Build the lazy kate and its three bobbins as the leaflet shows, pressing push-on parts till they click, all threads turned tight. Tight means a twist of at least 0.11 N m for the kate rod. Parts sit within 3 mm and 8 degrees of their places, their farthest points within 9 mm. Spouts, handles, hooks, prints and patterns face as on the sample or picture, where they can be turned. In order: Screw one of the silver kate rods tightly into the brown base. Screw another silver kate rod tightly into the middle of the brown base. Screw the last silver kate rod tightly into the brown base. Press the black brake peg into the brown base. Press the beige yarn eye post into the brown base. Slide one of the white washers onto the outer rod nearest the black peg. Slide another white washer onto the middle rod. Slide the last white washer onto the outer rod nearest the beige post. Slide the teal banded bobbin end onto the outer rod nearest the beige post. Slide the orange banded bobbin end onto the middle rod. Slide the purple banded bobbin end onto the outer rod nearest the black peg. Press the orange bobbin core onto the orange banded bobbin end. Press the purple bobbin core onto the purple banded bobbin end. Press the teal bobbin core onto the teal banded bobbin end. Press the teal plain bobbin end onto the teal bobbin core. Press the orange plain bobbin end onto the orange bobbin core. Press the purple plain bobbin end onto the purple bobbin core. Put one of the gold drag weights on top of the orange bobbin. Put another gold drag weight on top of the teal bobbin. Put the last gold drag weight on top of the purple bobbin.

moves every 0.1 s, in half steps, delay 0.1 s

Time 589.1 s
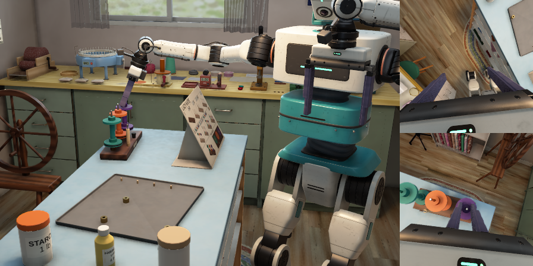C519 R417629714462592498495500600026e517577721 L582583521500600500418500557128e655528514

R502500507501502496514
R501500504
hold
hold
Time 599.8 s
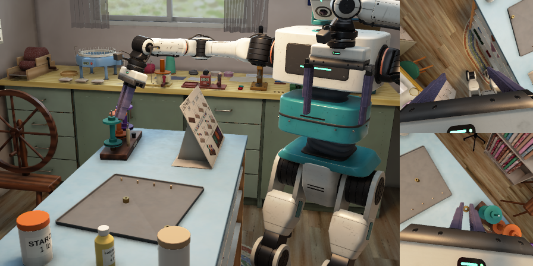C519 R426620644469593479444500583017e499568710 L582583522500600500418500557128e655528514

R477480602502506501500e531520521
R477484602502506501500
R475490601500506500500
R474494599500506500500
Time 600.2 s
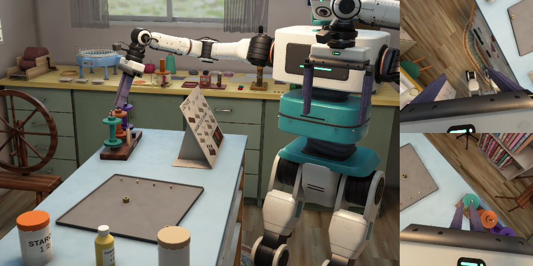C519 R421616667468593480448500585017e506572715 L582583522500600500418500557128e655528514

R476498587
R481500572502504501500e502506501
R486500550
R491500531502502501500
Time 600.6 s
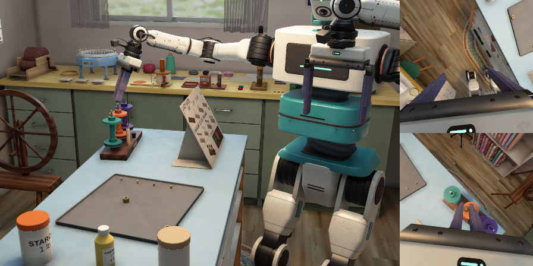C519 R416615685467593481451500587017e509572717 L582583522500600500418500557128e655528514

R495500520
R496500511
hold
hold
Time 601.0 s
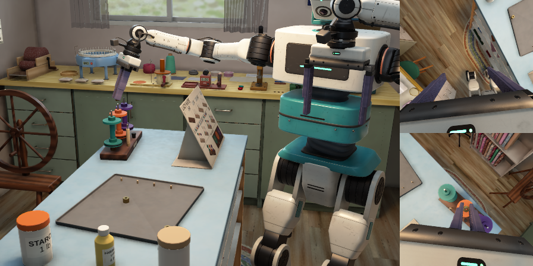C519 R415616689467593482451500587017e509572717 L582583522500600500418500557128e655528514

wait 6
R502500501
hold
hold
hold
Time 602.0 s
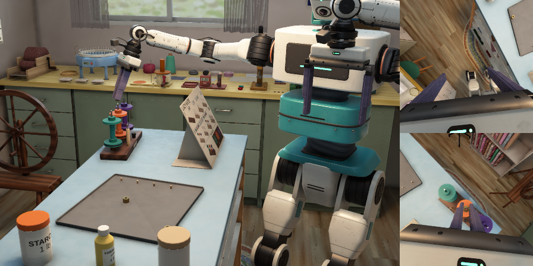C519 R416616689467593482451500587017e509572717 L582583522500600500418500557128e655528514

R500510500
R500522500
R500526500
R500526500
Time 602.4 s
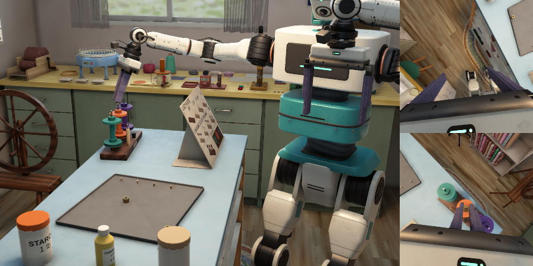C519 R416619689467593482451500587017e509573717 L582583522500600500418500557128e655528514

R500526500
R500522500
R502516501
R502510501500502500515
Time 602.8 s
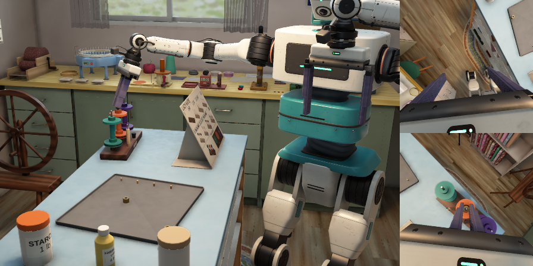C519 R415624689467593482451500587017e510573718 L582583522500600500418500557128e655528514

R500504500
hold
hold
hold
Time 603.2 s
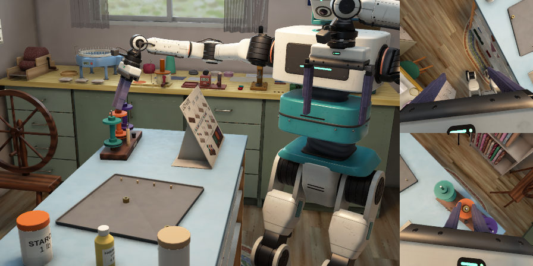C519 R415625689467593482452500588032e510573718 L582583522500600500418500557128e655528514

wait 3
R501482498
R502464494e495502496
R506452472
R510450446
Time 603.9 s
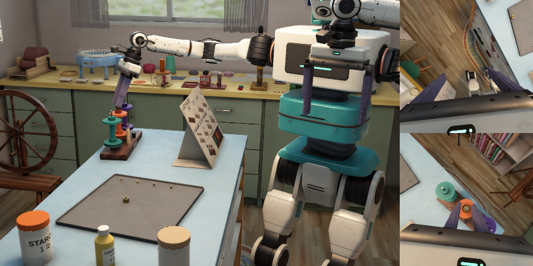C519 R416621688467593482452500588032e510573718 L582583522500600500418500557128e655528514

R517468421
R521490405
R522506402
R522512402e476498483
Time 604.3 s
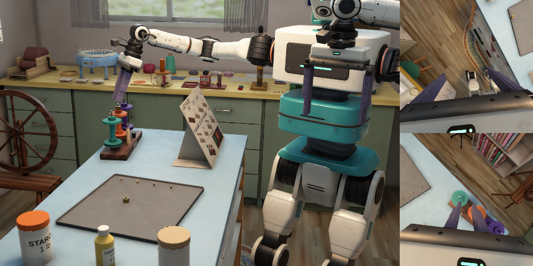C519 R419614672467593483452499588032e507571716 L582583521500600500418500557128e655528514

R520520401
R519526403
R521532405498498499500
R522536408
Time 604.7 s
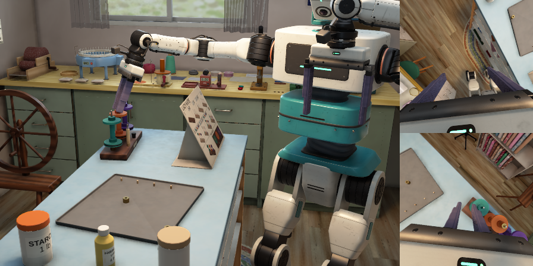C519 R424618650467593483452499588032e501569712 L582583522500600500418500557128e655528514

R522538408
R520538407
R519540409
R519542409
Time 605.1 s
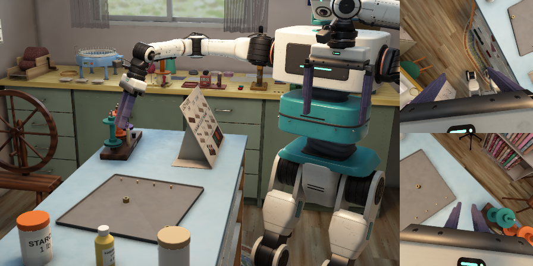C519 R428627630467593482452499588032e493565704 L582583522500600500418500557128e655528514

R519542409
R520540407
R520538407
R520536407e465488418
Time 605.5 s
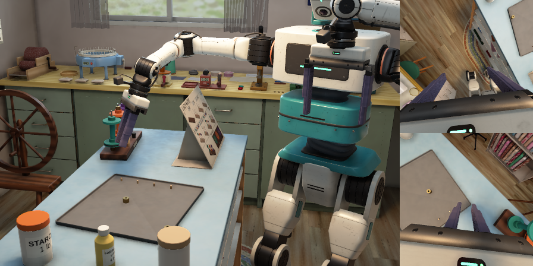C519 R433636609467593482452500588032e483562690 L582583522500600500418500557128e655528514

R520536407e470486415
R519538409
R519538409
R519536411
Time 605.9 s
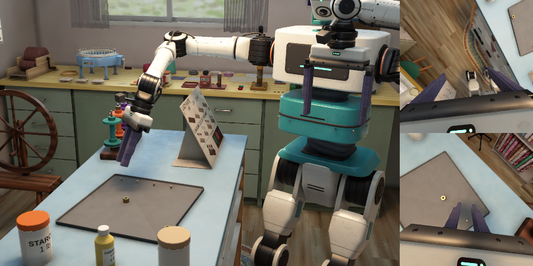C519 R437645588467593482452500588032e475560670 L582583521500600500418500557128e655528514

R517530421
R516524438
R511516457 L500500500
R506510472
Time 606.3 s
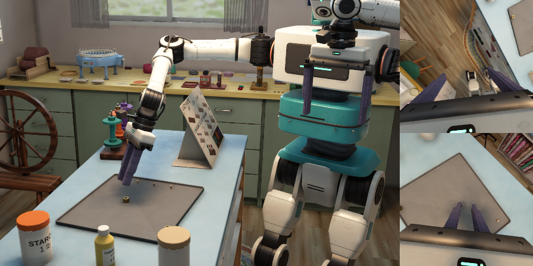C519 R441652571467593482452500588032e473562652 L582583521500600500418500557128e655528514

R503506484
R501504490
hold
hold
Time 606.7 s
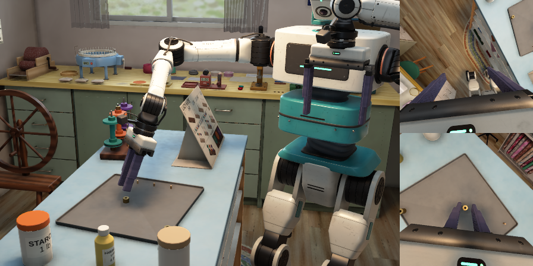C519 R442654566467593482452500587032e474563648 L582583521500600500418500557128e655528514

hold
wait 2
R500512500
R500526500
R500534500
